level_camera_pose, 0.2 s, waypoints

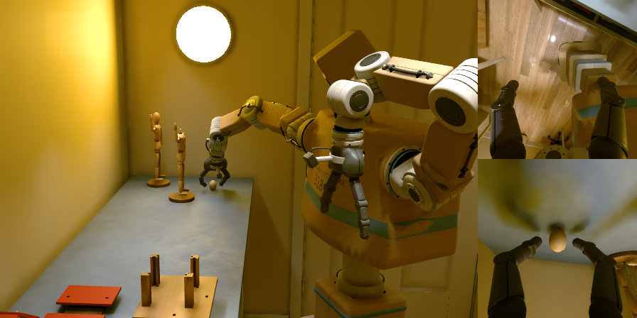R -100 629 2130, -11 85 52, -98 0 -21, 50, tips 0 -34 146, 0 33 147. L 207 366 1004, 0 100 0, -35 0 94, 126, tips 0 75 146, 0 -74 147. Base. Camera 660, 0 24 97, 100 -1 0
R475657782489585552402500479050t500500500i500500500 L552592501500600500465500594126t500500500i500500500 B500500500

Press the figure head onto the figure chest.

R475657782489585552402500479041t500505500i500495500
